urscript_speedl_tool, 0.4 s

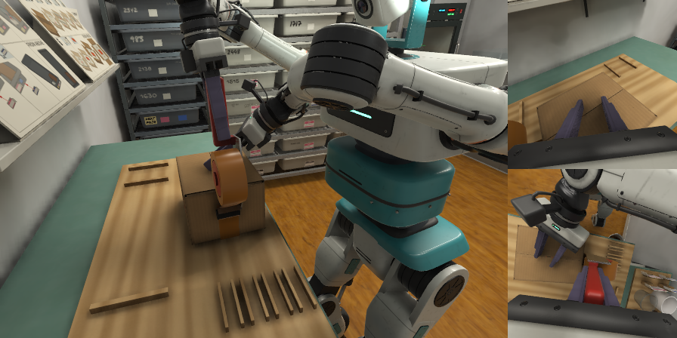R -71 197 555, 13 98 -14, 30 -17 -94, 22. L -115 316 684, -76 63 14, 17 0 98, 44. Base. Camera 488, -2 45 89, 100 3 0

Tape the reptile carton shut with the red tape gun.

speedl(in_tool([0.005, 0.011, -0.081, 0.00, 0.00, 0.00]), a=5) # right
rq_move(255) # right
speedl(in_tool([0.000, 0.000, 0.000, 0.00, 0.00, 0.00]), a=5) # left
rq_move(168) # left
set_base([0.000, 0.000, 0.000])
